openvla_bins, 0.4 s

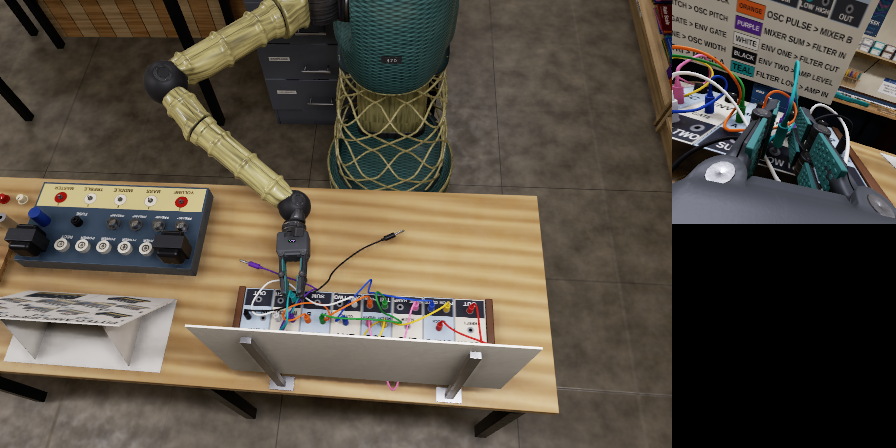R -106 160 1308, 1 90 -44, -100 5 7, 24. Base. Camera 2160, -7 -46 -88

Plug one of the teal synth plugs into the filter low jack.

128 131 127 128 128 128 55 128 128 128
